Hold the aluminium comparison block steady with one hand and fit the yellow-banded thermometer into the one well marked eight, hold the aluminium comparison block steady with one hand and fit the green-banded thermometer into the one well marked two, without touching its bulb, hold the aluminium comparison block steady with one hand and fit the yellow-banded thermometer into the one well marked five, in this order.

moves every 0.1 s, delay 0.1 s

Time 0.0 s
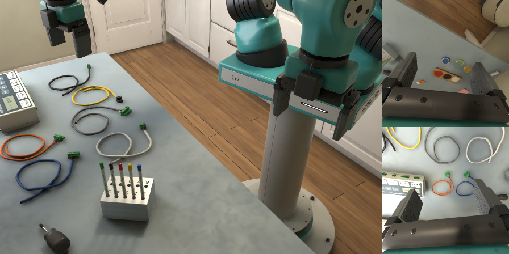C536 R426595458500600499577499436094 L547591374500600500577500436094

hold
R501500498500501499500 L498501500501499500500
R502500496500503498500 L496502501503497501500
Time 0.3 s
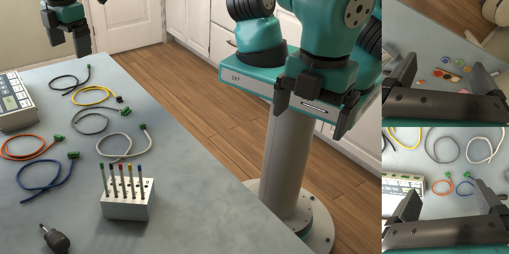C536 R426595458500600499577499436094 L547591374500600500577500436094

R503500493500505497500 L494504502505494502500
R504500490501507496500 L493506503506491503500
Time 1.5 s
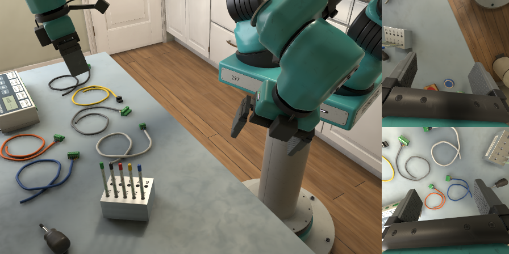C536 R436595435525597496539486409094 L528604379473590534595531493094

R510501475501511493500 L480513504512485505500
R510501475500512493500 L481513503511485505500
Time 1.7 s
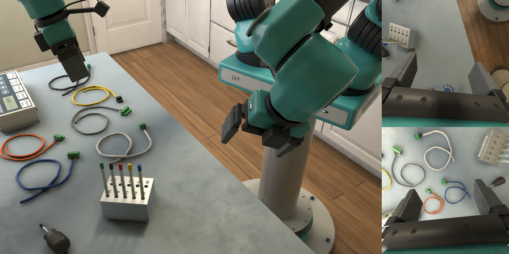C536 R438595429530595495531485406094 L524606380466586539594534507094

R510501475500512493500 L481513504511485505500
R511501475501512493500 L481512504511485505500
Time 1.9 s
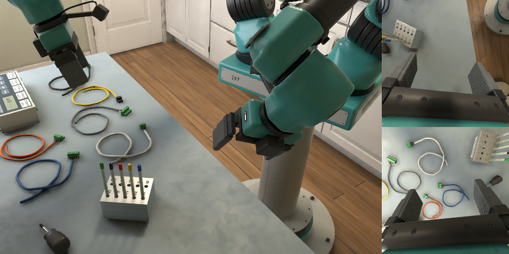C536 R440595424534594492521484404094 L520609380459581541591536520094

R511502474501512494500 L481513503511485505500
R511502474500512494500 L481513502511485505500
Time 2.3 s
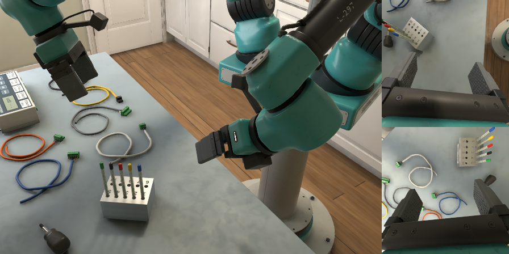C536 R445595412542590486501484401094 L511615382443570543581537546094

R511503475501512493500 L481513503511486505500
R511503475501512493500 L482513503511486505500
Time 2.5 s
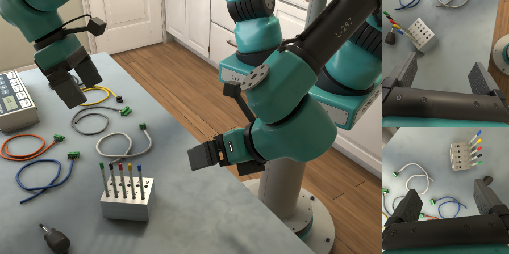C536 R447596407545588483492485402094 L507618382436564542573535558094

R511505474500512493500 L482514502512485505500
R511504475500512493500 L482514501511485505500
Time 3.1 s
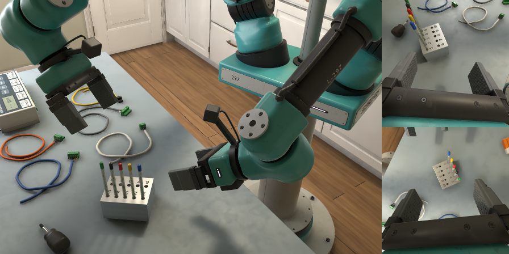C536 R455599391552580471463490407094 L495627383417547531545523586094

R510508480500512493500 L486512500512485505500
R510508483500512493500 L487512500511485505500
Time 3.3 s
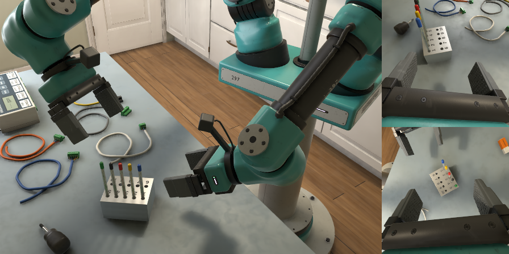C536 R457601386554578467455493411094 L491630383413541525534516593094

R509508487500511494500 L489510500510486504500
R507509490500510495500 L491509500509488504500
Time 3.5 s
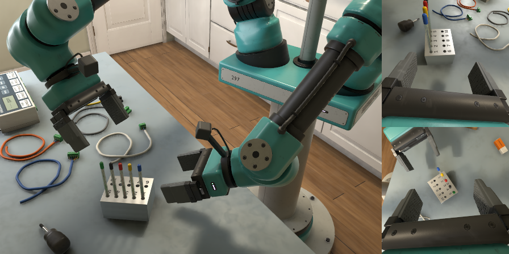C536 R459602383554575462447496415094 L488632383409537518523509597094

R506507492500508496500 L494506499507491503500
R505505495500505497500 L495505499505493502500
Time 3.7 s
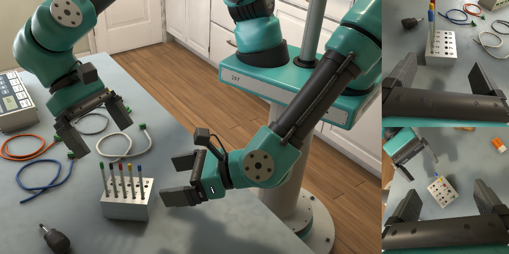C536 R461604381554573458441498420094 L487634383406533513515504599094

R503503497500503498500 L497503500503496502500
hold
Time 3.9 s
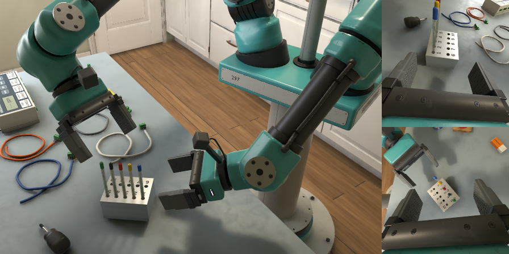C536 R462605380554572457438500421094 L486635383406532510510501599094

R500501500
L500499500500500500500
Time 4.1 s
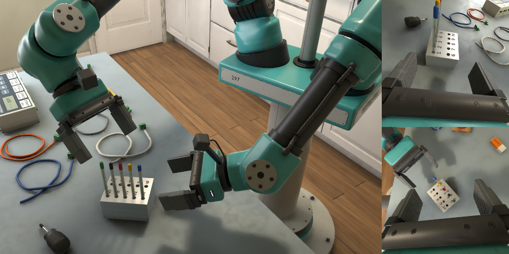C536 R462605379554572456437500422094 L486635383405531509510500600094

L500500500
hold
R502500499500500500462 L498502500
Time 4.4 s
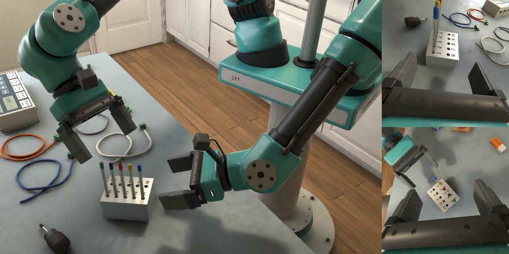C536 R462605380554572456438500422094 L486635383405531509510500600094

R508500497 L492506500
R515502495 L485511499
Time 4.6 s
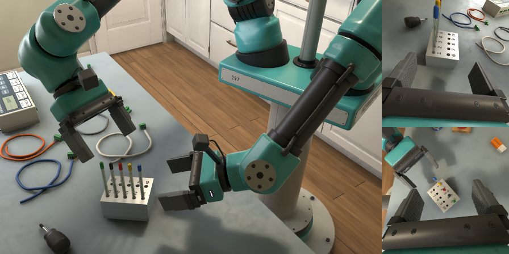C536 R462605379554572456437500422084 L485636383405531509510500600094

R519504495 L480514500
R519507495 L479514501
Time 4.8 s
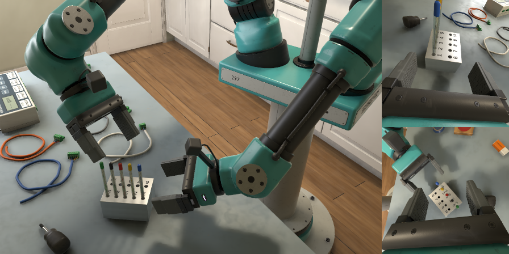C536 R466606378554572456438500422066 L481638383405531510510500599094

R515511495 L479513502
R510513497 L481510501
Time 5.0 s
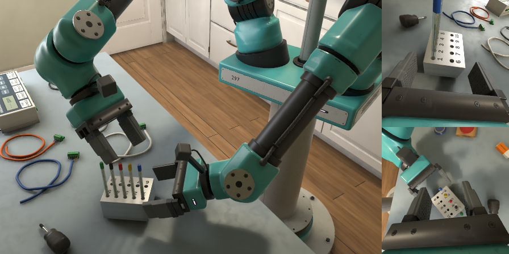C536 R470608377554572456438500422056 L476641383405531510510500599094

R504509499 L489505501
hold
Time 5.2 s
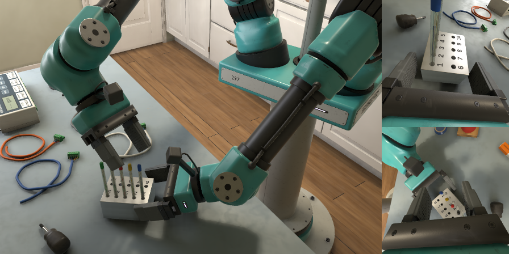C536 R472611377554572456437500422056 L473643383405531510510500599094

hold
L500500499500499500460
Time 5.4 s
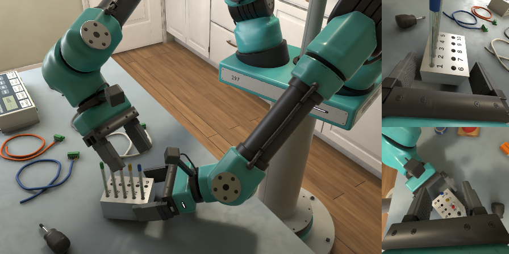C536 R472611376554572456437500422056 L472643383405531509510500599094

L500500499500499500460
L500500500500500500460
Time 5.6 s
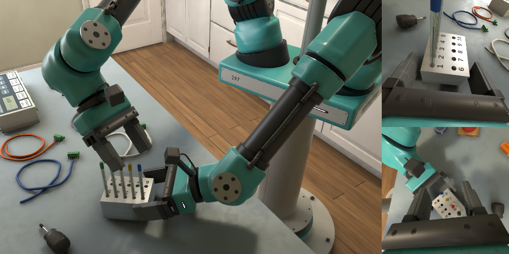C536 R472611376554572456437500422056 L472643383405531509509500600086

L500500500500500500460
L500500500500500500460
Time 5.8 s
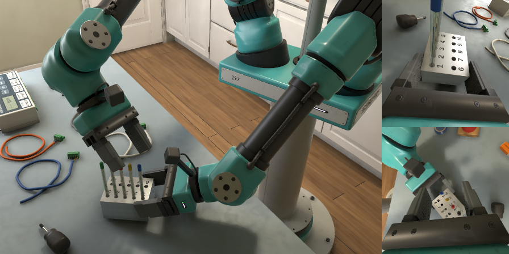C536 R472611376554572456437500422056 L472643383405531509509500600075

L500500500500500500490
L500500500500500500490
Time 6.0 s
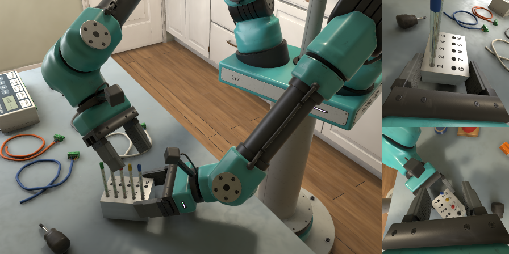C536 R472611376554572456437500422056 L472643383405531509509500600075

L500500500500500500490
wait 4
R500502500500499500463
R500505500
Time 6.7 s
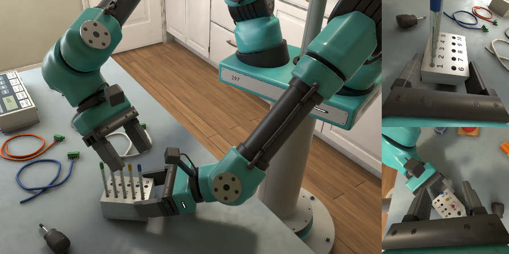C536 R472611376554572456437500422056 L472643383405531509509500600075

R501508500
R501508500
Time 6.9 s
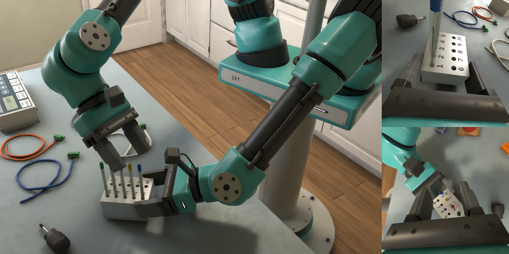C536 R472612376554572457438500421047 L472643383405531509509500600075

R500507500
R500506500
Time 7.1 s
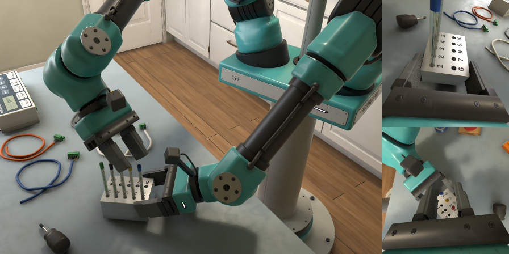C536 R472614376555572457438500421029 L472643383405531509509500600075

hold
R500501500
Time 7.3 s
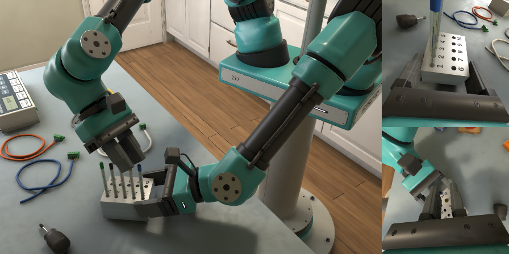C536 R472615376555572457438500421019 L472643383405531509509500600075

R500500500500500500481
hold
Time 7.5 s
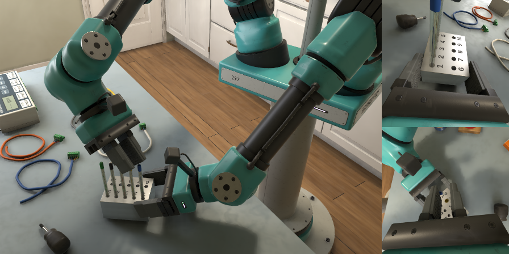C536 R472615376555572457438500421019 L472643383405531509509500600075

hold
hold
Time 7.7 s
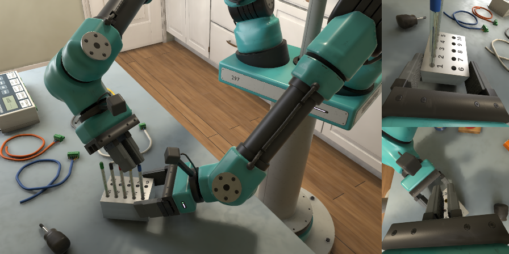C536 R472615376555572457438500421007 L472643383405531509509500600075

R500499500
R500496500
